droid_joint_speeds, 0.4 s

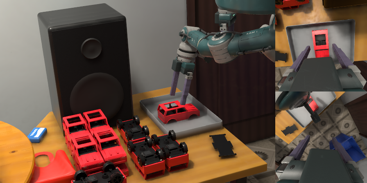R joints 94 18 -79 104 -83 101 -94, 294 -35 239, 0 0 -100, 0 -100 0, 80. L joints 70 1 -77 54 52 -89 96, 446 64 84, 18 17 -97, 70 -71 0, 80. Torso joints 240. Camera -103 1465 767, 41 -82 -40, -90 -42 -7

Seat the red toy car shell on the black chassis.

[0.00, 0.00, 0.00, 0.00, 0.00, 0.00, 0.00, 0.00, -0.17, -0.13, -0.05, -0.34, -0.11, 0.29, -0.10, 0.00, 0.000]
